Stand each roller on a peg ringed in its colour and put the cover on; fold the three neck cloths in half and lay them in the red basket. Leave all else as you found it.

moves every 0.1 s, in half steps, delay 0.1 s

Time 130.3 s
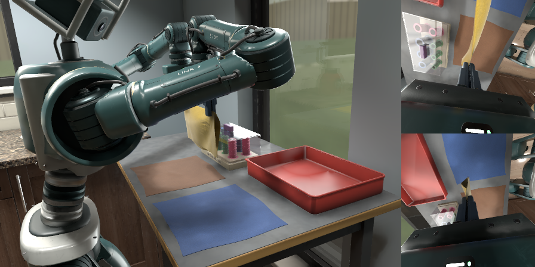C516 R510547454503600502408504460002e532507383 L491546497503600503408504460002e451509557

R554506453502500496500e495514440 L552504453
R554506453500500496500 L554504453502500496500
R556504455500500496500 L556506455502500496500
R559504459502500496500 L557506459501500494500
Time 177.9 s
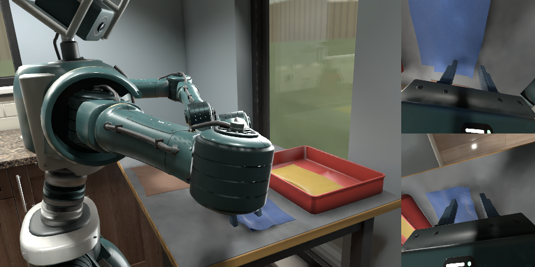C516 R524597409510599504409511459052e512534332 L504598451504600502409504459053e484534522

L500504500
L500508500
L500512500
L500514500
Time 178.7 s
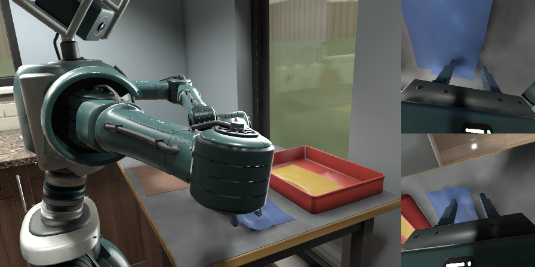C516 R524597409510599504409511459052e512534332 L504602451502600502409502459058e484536522

hold
hold
L500506500500500500492
hold
hold
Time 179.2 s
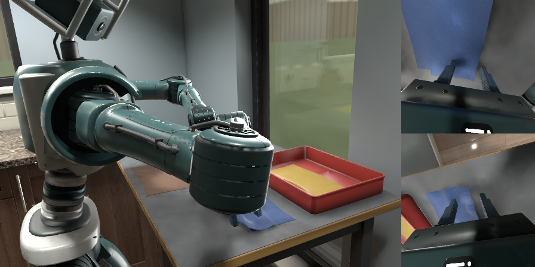C516 R524597409510599504409511459052e512534332 L504602451502600501409502459051e484536522

hold
L500506500500500500491
hold
hold
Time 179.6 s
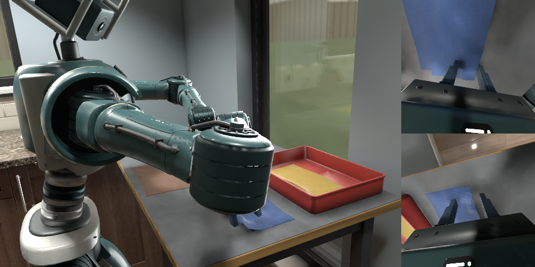C516 R524597409510599504409511459052e512534332 L504602451502600502409503459042e484536522

hold
L498506500500500502492
hold
hold
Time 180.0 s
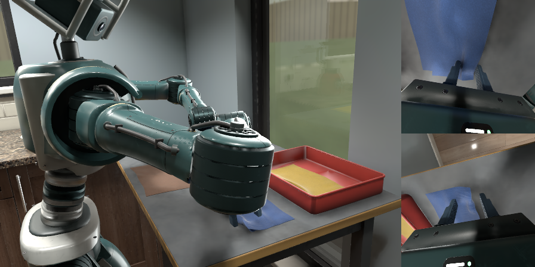C516 R524597409510599504409511459052e512534332 L505602451502600502409503459035e484536521

hold
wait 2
L494506499498500502491
hold
hold
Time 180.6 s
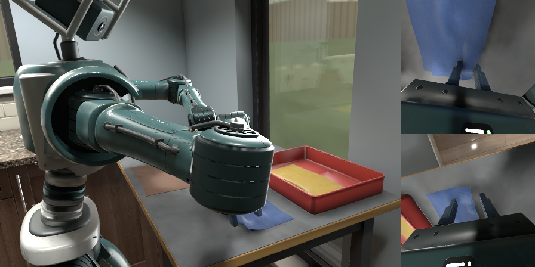C516 R524597409510599504409511459052e512534332 L504601451503600502409503459026e484536522

hold
L496506500500500502492
hold
hold
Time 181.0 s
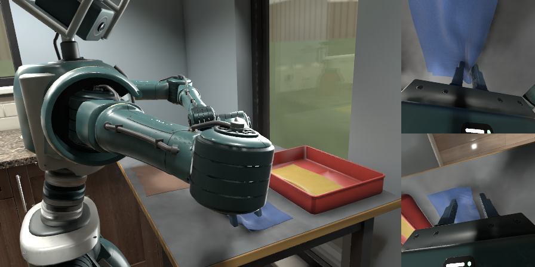C516 R524597409510599504409511459052e512534332 L504601451503600502409503459019e484536522

hold
L496506498498500502492
hold
hold
hold
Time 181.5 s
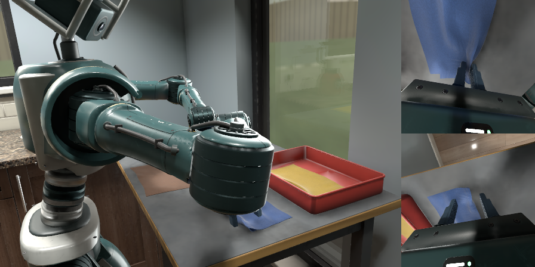C516 R524597409510599504409511459052e512534332 L504601451503600501409503459012e484536522

L498506502500500502494
L498506502500500502494
L496508502500500502495
hold
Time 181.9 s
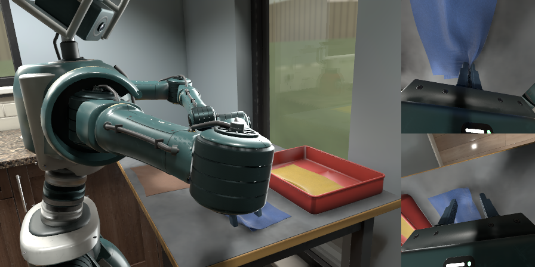C516 R524597409510599504409511459052e512534332 L504601451502600501409503460004e484536522

hold
hold
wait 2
R507504505497500510500
R513506509493500517500e524496526
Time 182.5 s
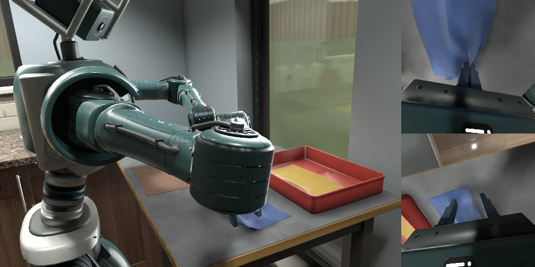C516 R524597409510599504409511459052e512534332 L504601451502600501409503460003e484536522

R511506507495500512500
R504508502
R500512498
R500514500
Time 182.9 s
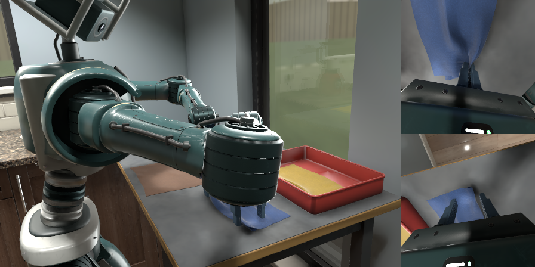C516 R526598410501600501409502459052e515534336 L504601451502600501409503460003e484536522

R500514500
R500512500
R500508500
R500506502
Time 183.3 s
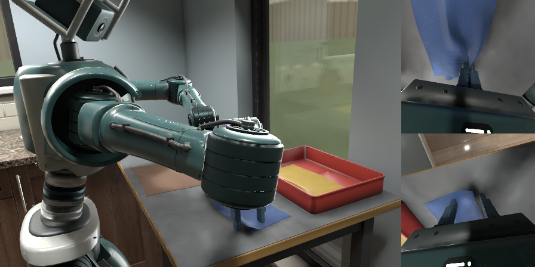C516 R526601410501600501409502459052e515535336 L504601451502600501409503460003e484536522

hold
R500504500
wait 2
R500504500498500500492
hold
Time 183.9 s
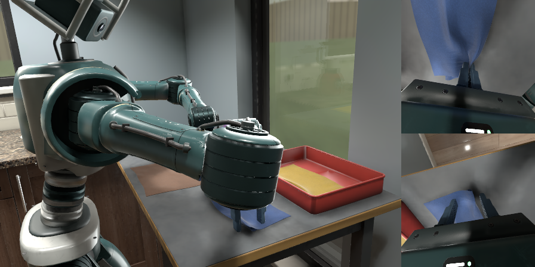C516 R526601410502600501409502459052e515535336 L504601451502600501409503460003e484536522

hold
hold
R498504500500500502492
hold
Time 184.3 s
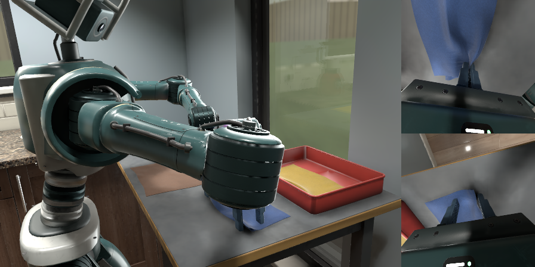C516 R526601410503600501409503459040e515535336 L504601451502600501409503460003e484536522

R498504498500500502497
hold
R496504498498500502494
hold
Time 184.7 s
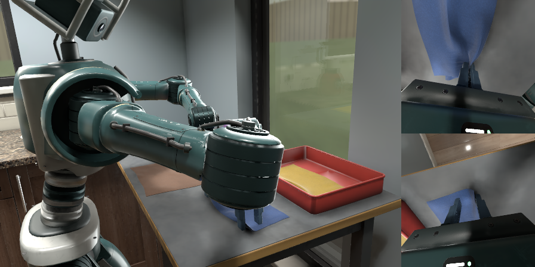C516 R526601410503600501409503459030e515535336 L504601451502600501409503460003e484536522

hold
hold
R498504498500500502492
hold
hold
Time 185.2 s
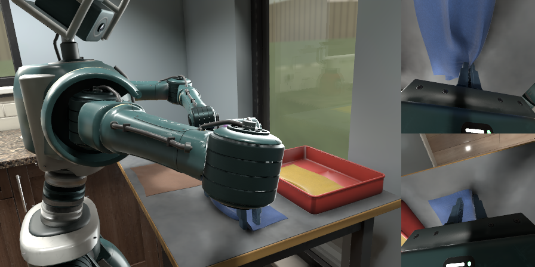C516 R526601410503600501409503459021e515535336 L504601451502600501409503460003e484536522

hold
R498504500500502502490
hold
hold
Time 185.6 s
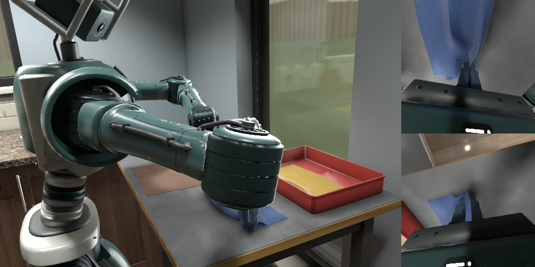C516 R525601410502600501409502459012e515535336 L504601451503600501409503460003e484536522

hold
R502506500500500500494
R502506500500500500494
R504506500
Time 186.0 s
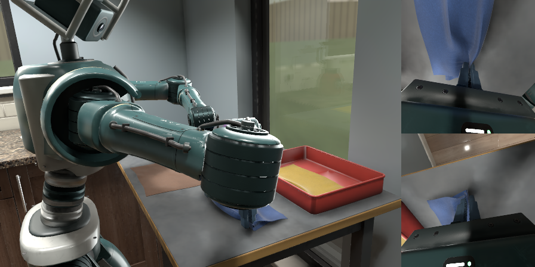C516 R525601410502600501409502459007e515535336 L504601451503600501409503460003e484536522

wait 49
R504502500 L498502502
R504496500500500500500 L498496502e500490502
R504486500500498500490 L500486502500498502500
R502474500 L504472502
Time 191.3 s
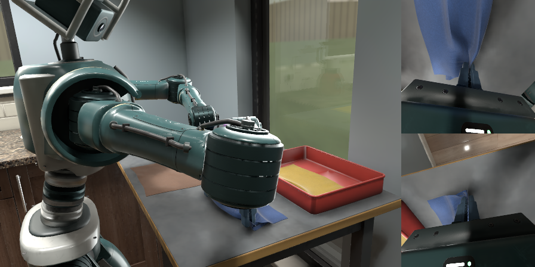C516 R525600410501600501409501459004e515534336 L504601451502600501409502459003e484536522

R500462498498498502500 L506460503498498502500
R500454498 L507454505
R502450502 L508452505
R506450503500500502500 L510450505
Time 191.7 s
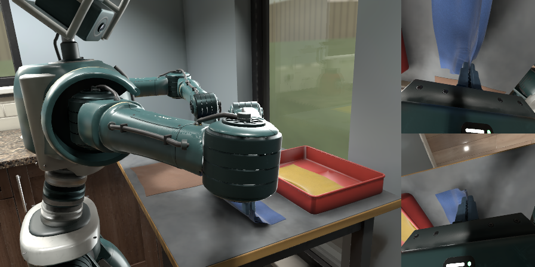C516 R526591410501600500409501458002e515532335 L505592452501600500409501458003e484532523

R508450503 L512450505
R510450505 L512450505
R510450505500502500500 L512450505500502500500
R512450505 L514450505
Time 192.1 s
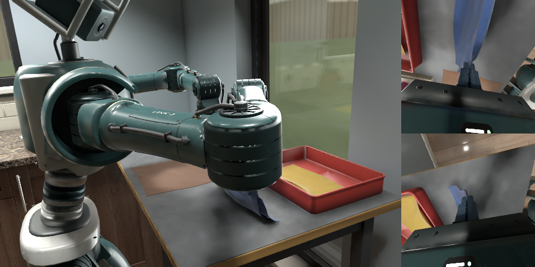C516 R528580411500600500409500458002e516529336 L508580453501600501409501458003e484526523

R515452507500500498500 L517452507
R519454508 L519454508502500498500e498470498
R523454512502502496500 L523454512504502496500e496468500
R525458516503502494500 L525456514504502496500e496474500
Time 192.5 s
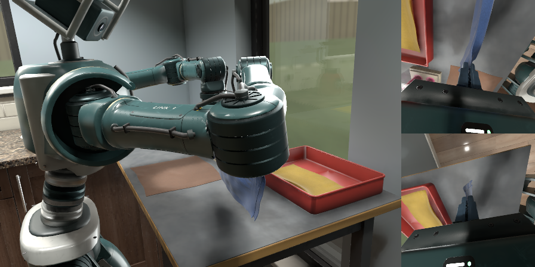C516 R531569413501600500409501459002e518526338 L512570455502600501409502459003e484520523

R528460518503500494500e509480515 L527460516503500494500e496476500
R529464515503500494500 L530464517503500494500e494476503
R525470514501500494500 L527470516501500494500
R519476512502500496500 L521476512502500496500
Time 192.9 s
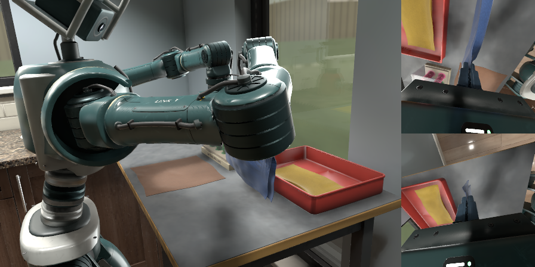C516 R538561416506600503409506459002e520522342 L518561458506600503409506460003e483515523

R513482509502500496500 L515484509502500496500
R508490505 L508490503
R504496502
hold
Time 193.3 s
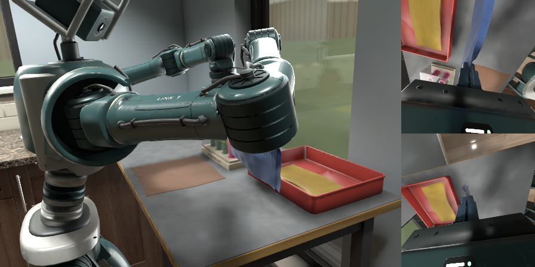C516 R540558418508600503409509459002e521520344 L521558460508600504409509460003e482513523

L500500500
hold
hold
hold
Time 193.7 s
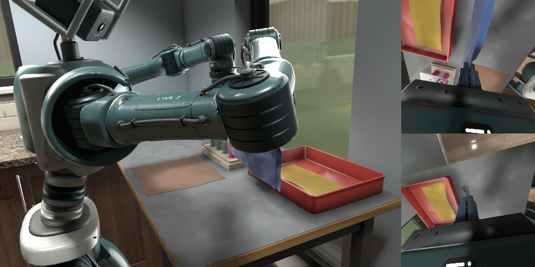C516 R540557418508600503409509459002e521520344 L521558460508600504409509460003e482513523

hold
hold
hold
hold
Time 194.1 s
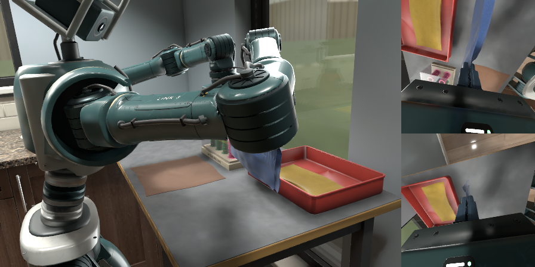C516 R540558418508600503409509459002e521520344 L521558460508600504409509460003e482513523

hold
R500504500 L500504500
R500510500 L500510500
R500520500 L500520500
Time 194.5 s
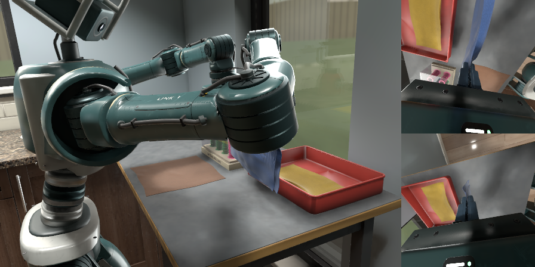C516 R540558418508600503409509459002e521521344 L521558460508600504409509460003e482513523

R500526498 L500528500
R500534498 L500534500
R500538500 L500536500
R500538500500500502500 L500538500500500502500
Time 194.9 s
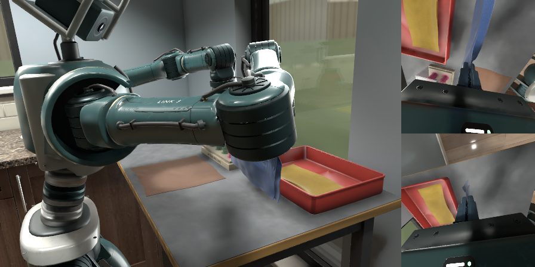C516 R540565417508600503409509459002e521523343 L521565460508600504409509460003e483516523

R500538498 L500540498
R500540498 L500540498
R498540498 L496538498
R496538496 L494536497
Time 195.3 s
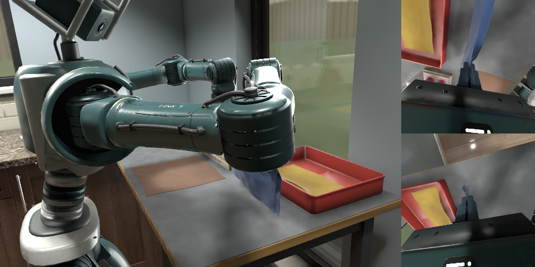C516 R540573417507600503409507459002e520526342 L521573459507600504409508460003e483521524

R490536495 L490536495
R483534493 L483534493
R481530490498500500500 L479532492e500512502
R477530490 L477530490e500506500
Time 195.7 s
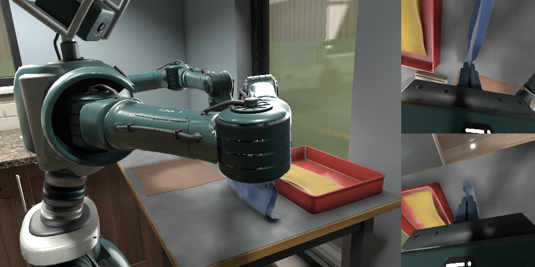C516 R537581416507600503409507459002e519529340 L518581458507600504409508460003e484525524

R477530488e491504489 L477530488498500502500
R475528488 L477528488
R475524488 L475526488
R475528488500500502500 L473528488
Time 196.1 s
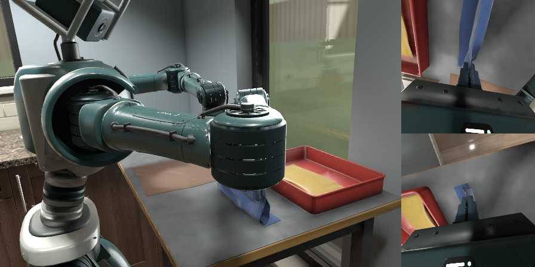C516 R532587413506600503409507459002e517530338 L513588456506600503409507459003e484527524

R475528488 L473526488500500502500
R473526488498500502500 L473526488
R471524489 L473524488498500502500
R473520488498500502500 L473520488
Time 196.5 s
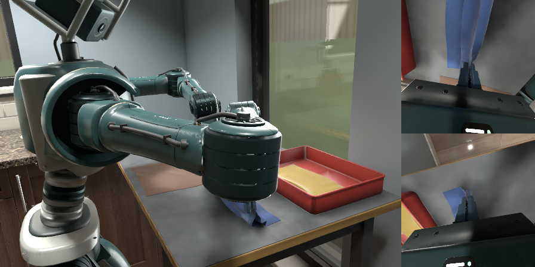C516 R526593411505600502409505459002e515532335 L507593453505600503409506459003e484530523

R475518488 L475518488
R479514490 L479514490500500502500
R483510491500500502500 L483510493
R490508495 L488508495
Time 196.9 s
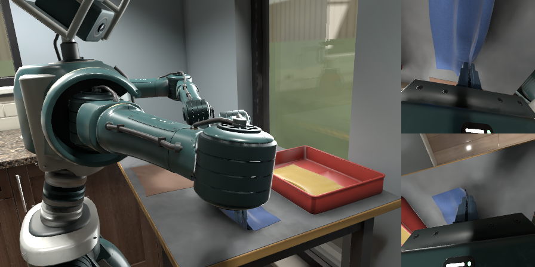C516 R520597408504600502409504459002e513533333 L502597451504600502409504459003e484533522

R494506497 L494506497
L498502498
hold
hold
hold
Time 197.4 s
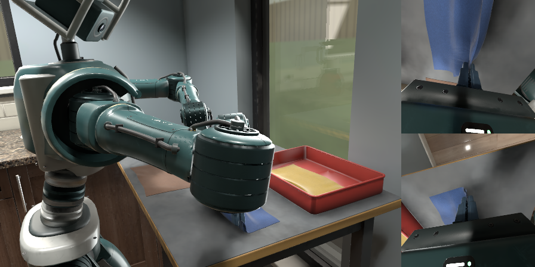C516 R519598408503600502409504459002e512533332 L500598450504600502409504459003e485534522

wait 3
R500500500500500500540 L500500500500500500540
R500500500500500500540 L500500500500500500540
R500500500500500500540 L500500500500500500535
hold
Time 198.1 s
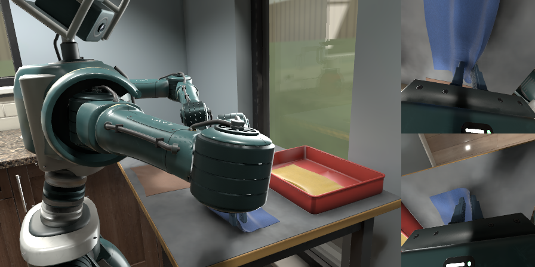C516 R519598408503600502409504459019e512533332 L500598450504600502409504459023e485534522

hold
hold
hold
hold
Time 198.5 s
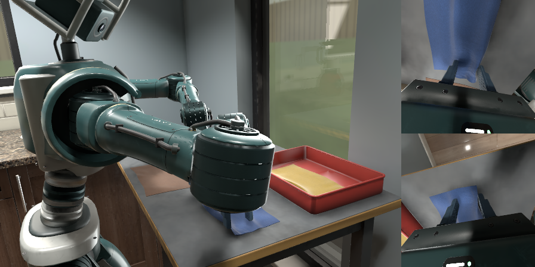C516 R519598408503600502409504459045e512533332 L500598450504600502409504459045e485534522

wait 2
R502494502 L502494502
R506486503 L506486503
R515478507 L515478509
R523476512500500500508 L523476512498500502503
R532484517498500502500 L527484516
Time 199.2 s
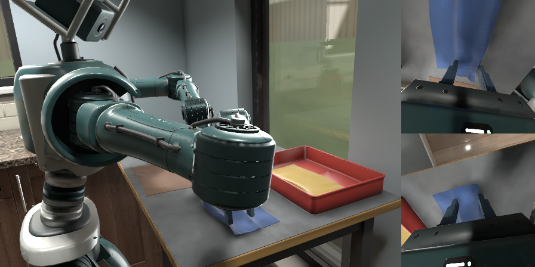C516 R521595409503600502409504459045e513533333 L502595451504600502409504459045e484532522

R538496523498500502512 L528496518
R540502525 L528502518500500502500
R540502525500500502506 L528502518
R540502525 L526502518498500502500
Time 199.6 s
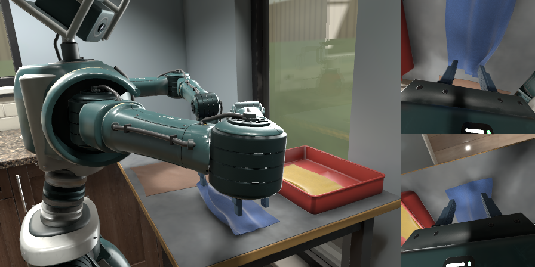C516 R529593413502600501409502459060e517533338 L508593455502600502409502459048e484532524

R538502525498500502507 L526502518498500502503
R538504525498500502500 L528504518
R538508523e519498528 L528508518500500502500
R525518514500500502500e512500519 L521518514
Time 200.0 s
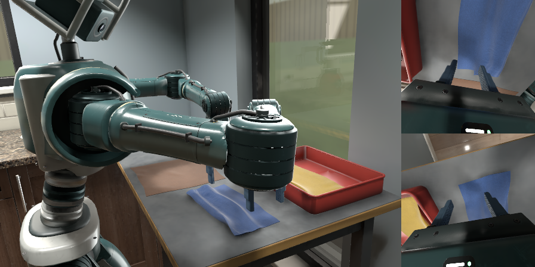C516 R538594419500600500409500459073e522534345 L514594458500600501409501459051e483533526

R513524507 L513526507
R504524504 L506524503
R502516502 L502516500
hold
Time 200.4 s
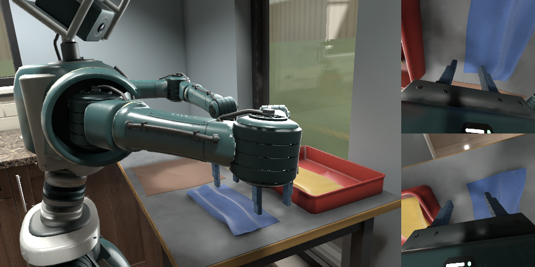C516 R541598421499600500409499459073e524534348 L517598460499600501409500459051e483535526

hold
hold
R500504500 L500502500
R500508500 L500506500
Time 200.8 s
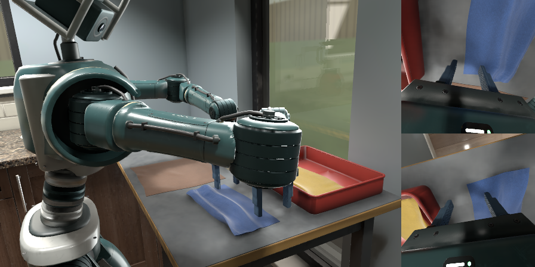C516 R542599421499600500409499459073e524535348 L517599460500600501409500459051e483536525

R500510500 L500512500
R500512500 L500514500
R500510500 L500510500
R500506500 L500508502
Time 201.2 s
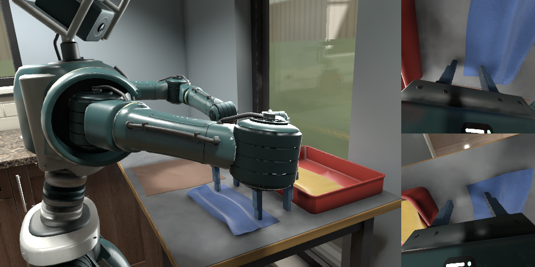C516 R541601421499600500409499459073e524536348 L517601460500600501409500459051e483537525

hold
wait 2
R500504500
R500504500500500498491
hold
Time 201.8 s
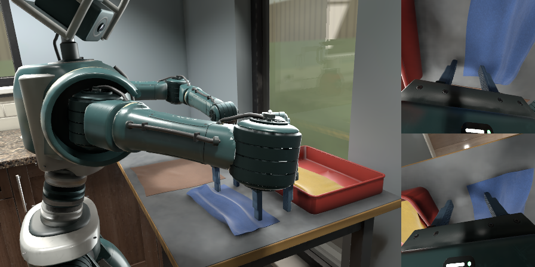C516 R542602421499600500409499459073e524536349 L517601460499600500409499459051e483537525

hold
hold
R504504500502500500491
hold
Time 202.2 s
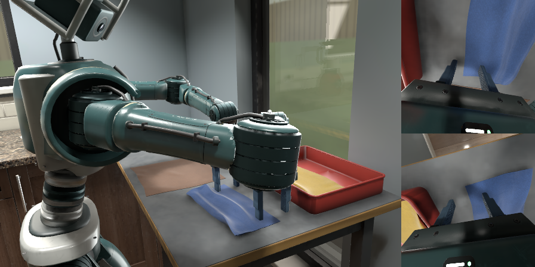C516 R541602421499600500409499459060e524536349 L517601460499600500409499459050e483537525

hold
hold
R502504500500500498491 L500508502500500500494
hold
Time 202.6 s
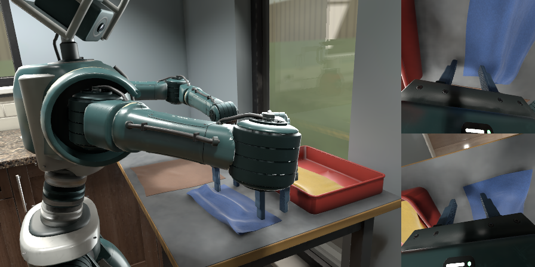C516 R541602421499600500409499459051e524536348 L517601460499600500409499459050e483537525

hold
L504508504502500498500
R504504502500502500490 L504508504502500498491
hold
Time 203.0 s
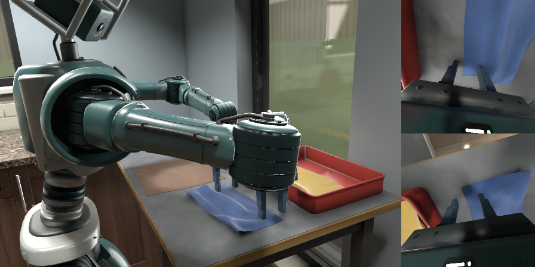C516 R541601421499600500409499459042e524536348 L517601460499600500409499460041e482537526

R504504502500500498500
hold
R502504500500500498491 L504506504502500498492
hold
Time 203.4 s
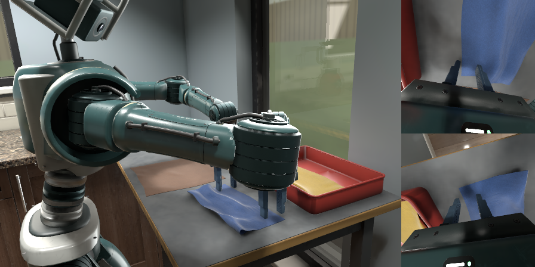C516 R541601421499600499409499459033e524536349 L517601460499600499408499460032e482537526

R504506500502500500500
hold
hold
hold
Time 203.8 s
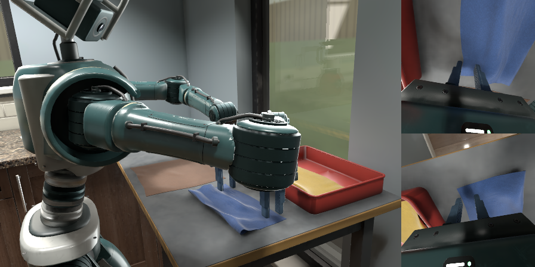C516 R541601421499600500409499459028e524536348 L517602460499600500408499460029e482537526

R504504500500500498492 L502506502502500498491
hold
hold
R502506500500500500497 L506506503
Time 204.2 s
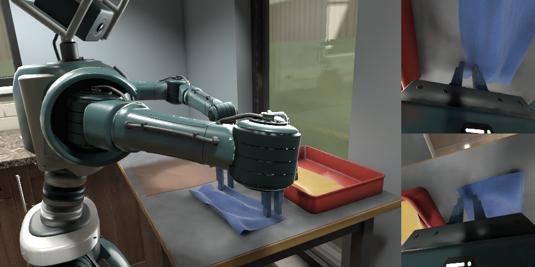C516 R541601421499600500409499459021e524536348 L516602460499600500408500460020e483537525

hold
hold
R502506500500500500494 L504506504500498500492
hold
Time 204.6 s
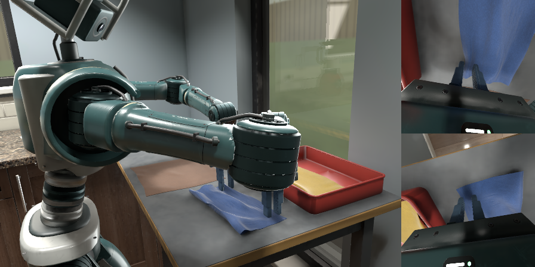C516 R541601421499600500409499459014e524536348 L516602460499600500408499460020e483537525

hold
L506506503502500498500
R504504502500500498494 L506506503502500498494
R504504502500500498494 L504506504500500498494
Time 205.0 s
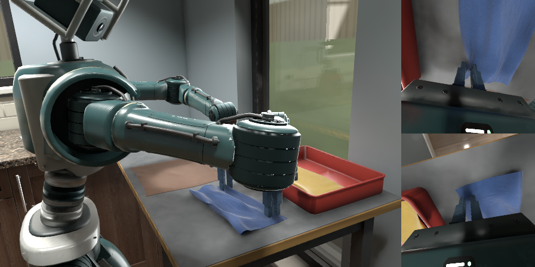C516 R541601421499600500409499459008e524536348 L516602460499600500409499459009e483537525

R504506500500500500495 L504506504500500498495
hold
R502504500
hold
